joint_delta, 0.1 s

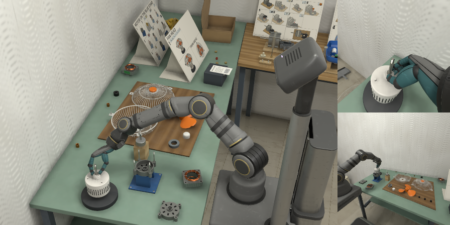R joints 30 49 35 77 24 31 -29, 638 63 131, -7 52 -85, 99 15 1, 15, tips 17 34 101, 18 64 107, 5 61 108. Torso joints 534. Base. Camera 85 1170 1297, 19 -79 -59, -97 -23 -1

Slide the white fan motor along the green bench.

R512505508501495526478485t499520490i498463485m499478491 B500500500
